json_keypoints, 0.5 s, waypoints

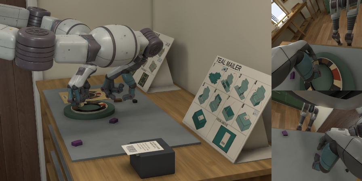R 732 -104 1011, 0 0 -100, -88 48 0, 14, tips 24 34 133, 26 82 135, 9 54 93. L 582 88 944, 7 10 -99, 58 81 12, 7, tips 24 -38 133, 27 -75 136, 9 -55 81. Base. Camera 610 -1756 1506, 11 96 -27, 99 -12 -2
{"right": {"points": [731.4, -103.9, 1131.5, 746.8, -112.2, 1011.6, 717.0, -96.1, 1011.4], "thumb": [23.6, 33.9, 133.2], "index": [25.7, 82.0, 135.0], "middle": [8.9, 54.2, 92.8]}, "left": {"points": [573.6, 75.9, 1063.1, 589.6, 98.8, 945.6, 574.2, 77.2, 942.3], "thumb": [24.2, -37.8, 133.3], "index": [27.0, -74.6, 135.9], "middle": [8.8, -55.2, 80.9]}, "base": [0.0, 0.0, 0.000]}

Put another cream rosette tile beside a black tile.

{"right": {"points": [731.5, -103.4, 1133.2, 747.3, -111.8, 1013.3, 717.2, -95.5, 1013.1], "thumb": [23.6, 33.8, 133.2], "index": [25.5, 81.8, 135.4], "middle": [8.9, 54.4, 92.3]}, "left": {"points": [566.0, 61.4, 1054.1, 582.2, 80.1, 936.3, 569.0, 65.3, 933.8], "thumb": [24.2, -42.2, 132.0], "index": [27.6, -70.5, 134.1], "middle": [8.8, -54.7, 81.4]}}
